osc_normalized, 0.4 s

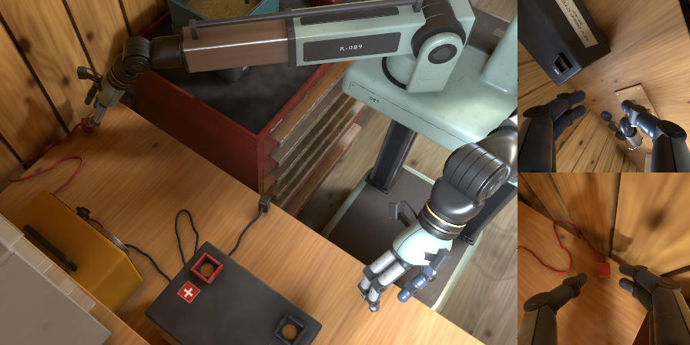R 544 -758 82, 39 -50 -77, -79 -62 0, 44, tips 0 -31 145, 12 29 146, -12 29 146. L 584 40 273, 53 0 -85, -69 58 -43, 50, tips 0 34 145, 12 -33 146, -12 -33 146. Camera 882 12 1030, -40 -31 -86, -60 80 0

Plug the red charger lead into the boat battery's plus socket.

[0.064, -0.075, -0.178, 0.000, 0.000, 0.000, 0.49, 0.000, 0.030, -0.003, 0.000, -0.018, 0.000, 0.000, -0.018, 0.000, 0.000, 0.000, 0.000, 0.000, 0.000, 0.000, 0.20, 0.000, 0.000, 0.000, 0.000, 0.000, 0.000, 0.000, 0.000, 0.000]
